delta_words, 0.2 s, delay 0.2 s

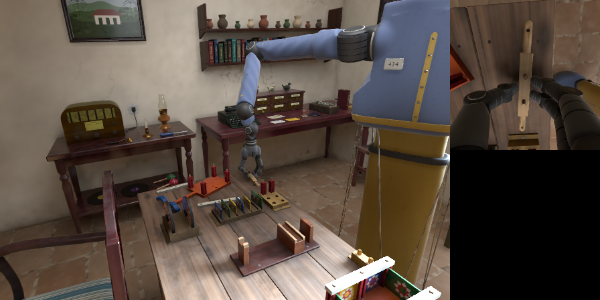R 118 639 1331, 0 100 0, 96 0 29, 18, tips 0 -22 176, 15 19 178, -15 19 178. Base. Camera 676, -1 34 94, 100 4 0

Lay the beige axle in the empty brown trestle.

R up 28 close 15t500509497i500494498m500494498 B500500500
